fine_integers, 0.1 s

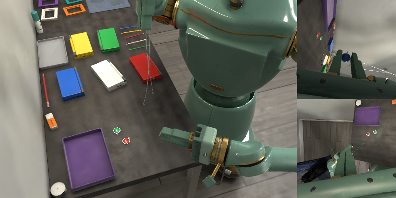R 582 -101 1187, 41 12 -90, -41 -86 -30, 0. L 618 -24 897, 12 -99 -4, 10 -3 99, 21. Camera 1016 137 1515, -59 -31 -75, -46 89 -1
58235,-10108,118664,-27789,7062,-5560,49,61750,-2393,89697,16024,1725,214,2101

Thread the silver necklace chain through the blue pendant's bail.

58242,-10161,119190,-27686,7162,-5512,469,61750,-2390,89704,16029,1727,213,1716
